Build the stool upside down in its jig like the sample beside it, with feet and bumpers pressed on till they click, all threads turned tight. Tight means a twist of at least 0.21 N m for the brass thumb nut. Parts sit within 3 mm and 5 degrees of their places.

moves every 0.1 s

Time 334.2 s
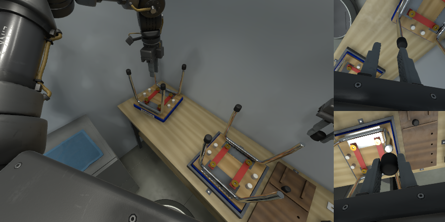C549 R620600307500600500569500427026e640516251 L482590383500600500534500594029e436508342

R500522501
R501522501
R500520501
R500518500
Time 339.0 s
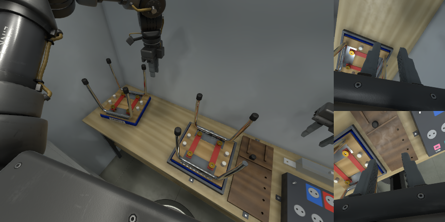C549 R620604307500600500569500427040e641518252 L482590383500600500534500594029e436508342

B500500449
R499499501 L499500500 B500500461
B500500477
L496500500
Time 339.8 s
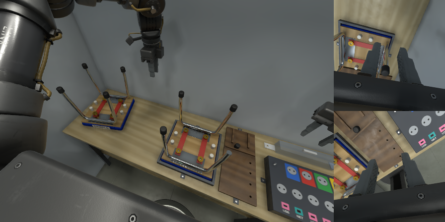C549 R620603308500600500569500427040e641518252 L482590383500600500534500594029e436508341

hold
hold
R499500500
hold
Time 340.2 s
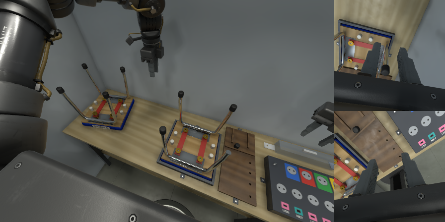C549 R620604308500600501569500427040e641518252 L482590383500600500534500594029e436508342

hold
R497511505500498500500
R493523510500496500500
R489535516500493500500
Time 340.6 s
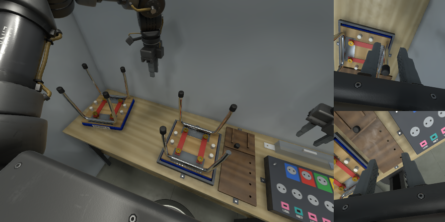C549 R619608310500600500571500429040e640520256 L482590383500600500534500594029e436508342

R486542521500492500500
R485547523500491500500
R485547523500491500500e487525533
R485548522501491500500e485525532
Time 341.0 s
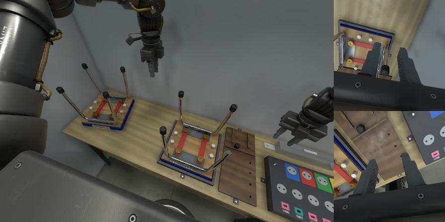C549 R613627318500600499579500439040e636530268 L482590383500600500534500594029e436508341

R485547522501491500500
R485548522501491500500
R485547523500491500500
R484548524500491500500
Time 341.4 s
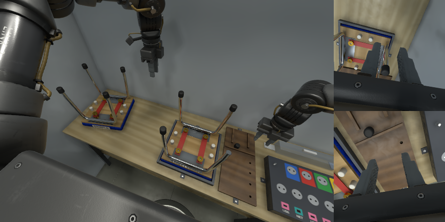C549 R607647328500600499586500449040e628543282 L482590383500600500534500594029e436508342

R485547523501491500500e478541524 Le501500500
R486547521501492500500e478542521
R488544518501493500500
R490535514501494500500
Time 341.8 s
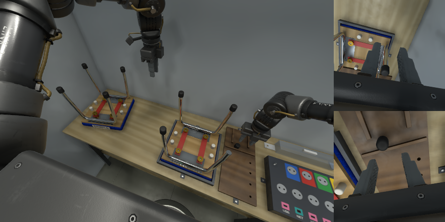C549 R601666336500600499592500460040e618559291 L482590383500600500534500594029e436508341

R494526509
R498513504
R500504501
R500499500501499500500
